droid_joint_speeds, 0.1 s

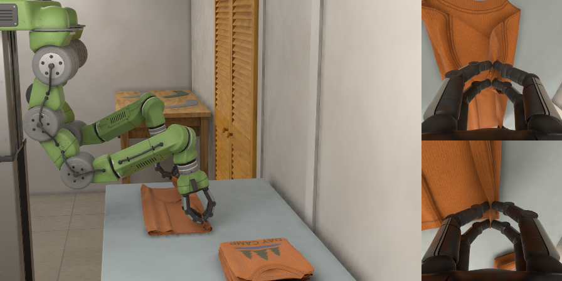R joints 7 -15 35 93 140 122 132, 490 -238 820, 27 0 -96, 96 0 27, 0, tips 18 -8 144, 18 7 143, -18 4 142, -18 -7 145. L joints -20 -32 55 95 128 129 -28, 426 95 867, 27 0 -96, 96 0 27, 0, tips 18 8 144, 18 -7 143, -18 -7 144, -18 8 144. Torso joints 695. Base. Camera 249 -1952 1425, 15 97 -21, 99 -15 0

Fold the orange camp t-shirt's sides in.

[0.04, -0.10, -0.11, 0.16, 0.21, -0.29, 0.12, 1.00, 0.000, 0.000, 0.000, 0.000, 0.000, 0.000, 0.000, 0.000, 0.000, 0.000, 0.000, 0.000, -0.09, -0.10, -0.25, 0.20, 0.14, -0.33, 0.29, 1.00, 0.000, 0.000, 0.000, 0.000, 0.000, 0.000, 0.000, 0.000, 0.000, 0.000, 0.000, 0.000, 0.000, 0.000, 0.000, 0.00]
